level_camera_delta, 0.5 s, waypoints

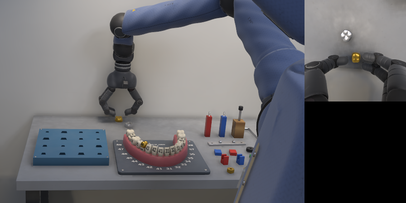R -84 591 1714, -1 100 2, -99 0 -16, 33, tips 0 -28 158, 15 28 160, -15 27 160. Base. Camera 1420, 2 30 95, 100 -7 0

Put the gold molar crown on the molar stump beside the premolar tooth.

R497527504501497500501t500500500i500500500m500500500 B500500500
